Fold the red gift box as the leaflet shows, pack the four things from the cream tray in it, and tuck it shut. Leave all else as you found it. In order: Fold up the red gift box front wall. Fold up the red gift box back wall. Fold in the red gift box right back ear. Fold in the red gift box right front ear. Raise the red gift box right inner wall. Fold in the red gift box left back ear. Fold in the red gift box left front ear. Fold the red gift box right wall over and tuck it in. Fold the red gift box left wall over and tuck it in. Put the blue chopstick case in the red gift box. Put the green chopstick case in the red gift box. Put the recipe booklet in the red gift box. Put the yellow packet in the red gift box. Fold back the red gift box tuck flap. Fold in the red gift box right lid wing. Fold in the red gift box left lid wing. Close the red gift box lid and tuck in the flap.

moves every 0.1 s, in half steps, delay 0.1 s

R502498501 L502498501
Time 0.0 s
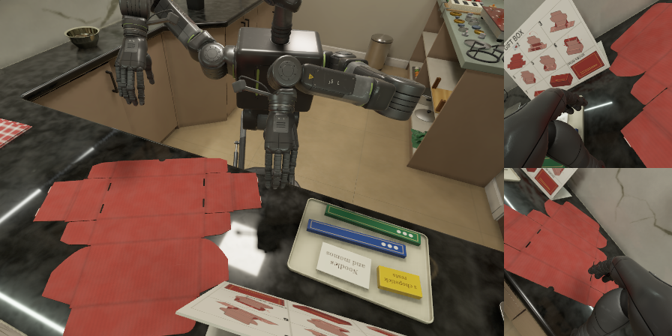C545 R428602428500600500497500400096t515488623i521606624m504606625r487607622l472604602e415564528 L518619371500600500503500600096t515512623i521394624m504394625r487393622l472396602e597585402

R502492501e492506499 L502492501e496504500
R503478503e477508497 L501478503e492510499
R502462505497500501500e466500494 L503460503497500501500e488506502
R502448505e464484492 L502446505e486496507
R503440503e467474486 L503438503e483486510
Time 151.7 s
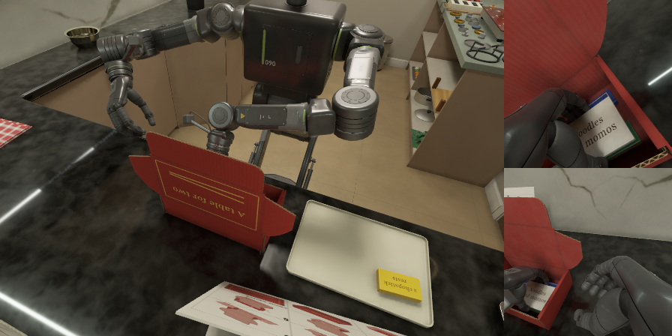C545 R435611397560576476464500407030t515525624i522569625m504569625r488570621l472572609e406599506 L475647370500600500538500592074t515497624i521408626m504408625r487409622l472411609e562583379

Lt499488500i500506501m501506500l500501500
hold
Lt499494500i500503500m500503500
Lt501500500i500500499m499500500r500500501l500499500
Lt500501500i500499500m500499500r500499500l500498500
Lt500501500i500498500m500498500r500498500l500497499
Lt500502500i500497500m500497500r500497500
Lt500502500i500497500m500497500r500497500l500497499
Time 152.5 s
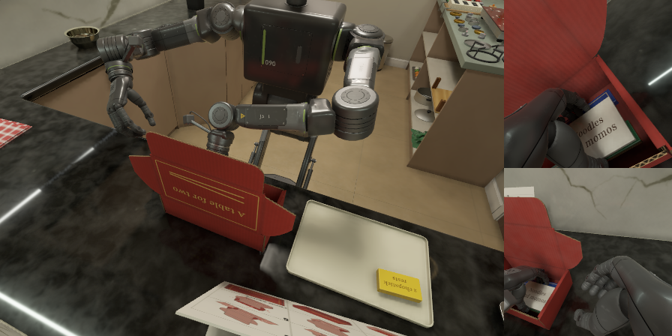C545 R435611397560576476464500407030t515525624i522569625m504569625r488570621l472572609e406600506 L475647370500600500538500592078t515499624i521406625m504407625r487407622l473410609e562583379

Li500499500m500497500
Lm500497500
Lm500497500
hold
hold
L502452501t500493500i500506500m500506500r500505500l500505501
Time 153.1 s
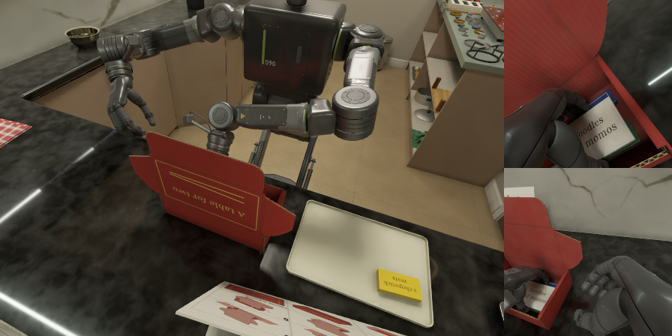C545 R435611397560576476464500407030t515525624i522569625m504569625r488570621l472572609e406600506 L475647370500600500538500592082t515501624i521405625m504403625r487405622l472407608e562583379

L507408499i500511500m500512500r500510500
L522390494t500494500i500510500m500513500r500510500l500504501e524438490
L546408489t500494500i500505500m500505500r500504500l500503500
L576440478t500497500i500501500r500502500
L602470469t500493500i500503500m500501500
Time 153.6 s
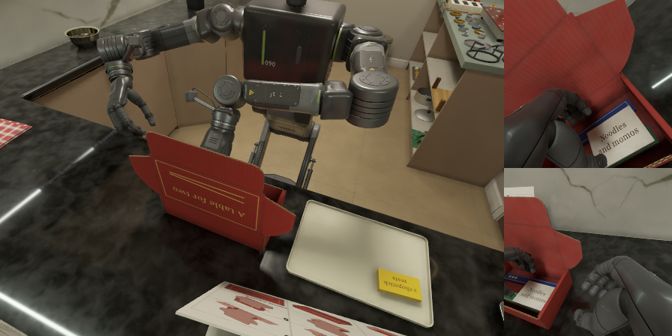C545 R434611397560576476464500407030t515525624i522569625m504569625r488570621l472572609e406600506 L483626368500600500538500592062t515492624i521416625m504414625r487415622l472414609e572571376

L614490465t500499500i500501500m500501500e608492491
L614494465t500495500i500503500m500502500e611490498
L613496467t500501500i500499500
L615496468i500499500
L615494468
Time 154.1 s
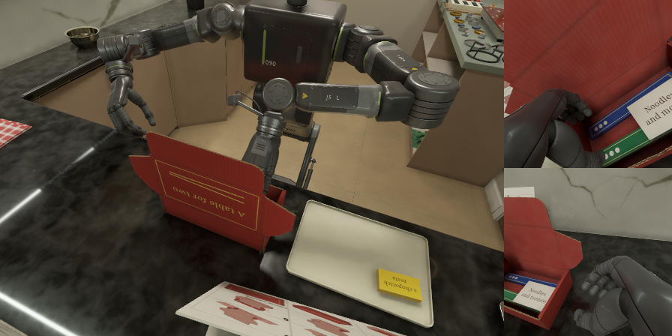C545 R435611397560576476464500407030t515525624i522569625m504569625r488570621l472572609e406600506 L511625358500600500538500592057t515489624i521417625m504416625r487416622l472414609e601571376

L614494465e609496530
L614496465
L612494464
L611496462
L609498456500498500500
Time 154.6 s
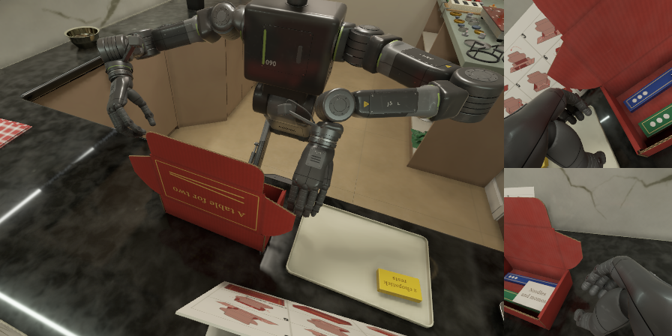C545 R435611397560576476464500407030t515525624i522569625m504569625r488570621l472572609e406599506 L540624349500600500538500592058t515490624i521417625m504416625r487416622l472414609e628571385

L606502447500494500500
L602506441500492500500e558500543
L598508437501492498500
L597508434500492500500
L597508434500492500500
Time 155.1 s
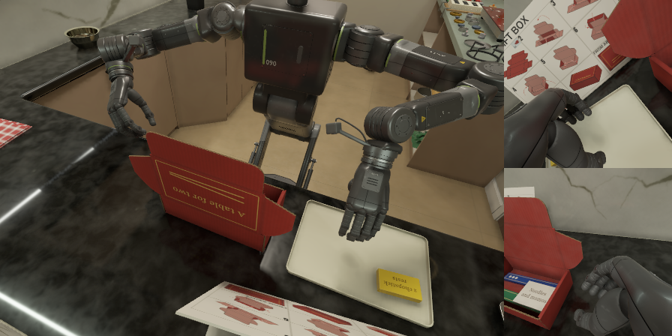C545 R435611397560576476464500407030t515525624i522569625m504569625r488570621l472572609e406599506 L565626334500600500533500594058t515490624i521417625m504416625r487416622l472414609e642572396

L598508435500490500500
L594516435498492499500
L588528435498492499500
L568554440
L549574449e489514489
